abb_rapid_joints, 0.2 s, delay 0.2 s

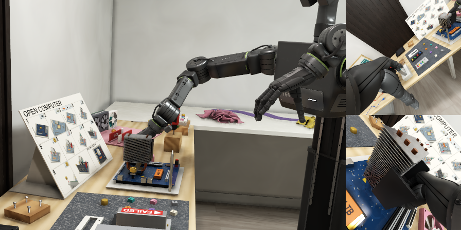R joints 70 59 -102 95 33 -50 85, 551 -334 62, 1 0 -100, 95 -33 1, 7, tips 9 26 105, 15 53 105, 6 37 58, -9 34 52, -19 34 47. L joints 132 74 -123 113 99 -56 7, 494 294 351, 0 0 -100, -87 50 0, 81, tips 13 10 103, 18 -89 104, 3 -90 105, -11 -90 102, -24 -88 86. Torso joints 748. Base. Camera 1113 924 513, -47 -86 -20, -88 47 6
T_ROB_R: MoveAbsJ [70.5,58.8,-102.3,94.9,32.9,-50.3,84.5], vmax, fine, tool0;
T_ROB_R: g_MoveTo 7.3;
T_ROB_R: Set_thumb [9.2,25.5,105.0];
T_ROB_R: Set_index [14.7,53.4,104.8];
T_ROB_R: Set_middle [5.7,37.4,58.3];
T_ROB_R: Set_ring [-8.6,34.4,52.4];
T_ROB_R: Set_little [-18.5,34.0,47.4];
T_ROB_L: MoveAbsJ [131.6,74.4,-122.8,112.7,98.5,-56.0,6.5], vmax, fine, tool0;
T_ROB_L: g_MoveTo 80.6;
T_ROB_L: Set_thumb [12.7,10.4,103.3];
T_ROB_L: Set_index [17.7,-89.1,104.2];
T_ROB_L: Set_middle [3.3,-89.6,105.2];
T_ROB_L: Set_ring [-10.5,-90.1,102.1];
T_ROB_L: Set_little [-23.7,-87.9,85.7];
Set_torso [747.7];
Set_base [0.0,0.0,0.0];

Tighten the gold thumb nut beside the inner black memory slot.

T_ROB_R: MoveAbsJ [70.5,58.7,-102.3,94.8,32.9,-50.3,84.5], vmax, fine, tool0;
T_ROB_R: g_MoveTo 13.8;
T_ROB_R: Set_thumb [12.8,21.3,104.5];
T_ROB_R: Set_index [12.0,59.6,104.8];
T_ROB_R: Set_middle [5.7,37.4,58.0];
T_ROB_R: Set_ring [-8.7,34.4,52.0];
T_ROB_R: Set_little [-18.2,34.1,47.0];
T_ROB_L: MoveAbsJ [131.6,74.4,-122.8,112.6,98.5,-56.0,6.5], vmax, fine, tool0;
